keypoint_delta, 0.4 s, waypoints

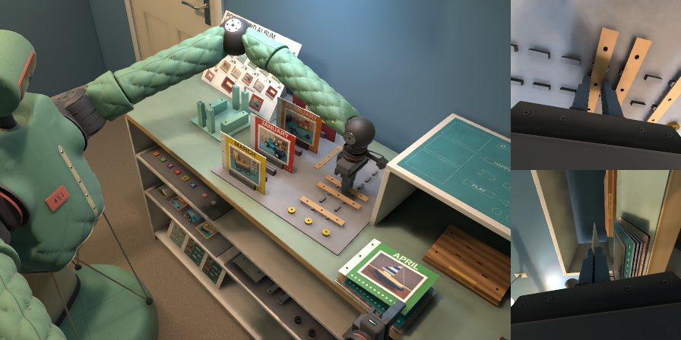R 333 870 501, 74 0 67, 11 99 -11, 1. L 293 914 939, 0 100 0, -68 0 -74, 19. Base. Camera 1758, 1 67 74, 100 -1 0

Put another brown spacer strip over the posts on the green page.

R500503501500504499499495500 L500497500513500515487500487 B500500500
